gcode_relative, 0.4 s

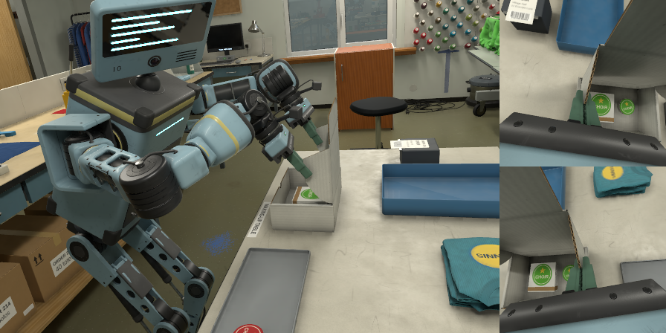R 591 -129 1016, 58 10 -81, 18 -98 0, 2. L 584 109 1016, 52 -3 -85, -8 -100 -1, 2. Base. Camera 787 -1050 1412, -32 87 -36, 95 30 -12

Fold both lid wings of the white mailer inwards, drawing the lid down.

T1 G91 G1 X-11.2 Y12.5 Z-8.8 A1.9 B-6.8 C-12.3 S0.4
T2 G91 G1 X-10.8 Y-13.4 Z-8.9 A-1.7 B-7.3 C12.3 S0.2
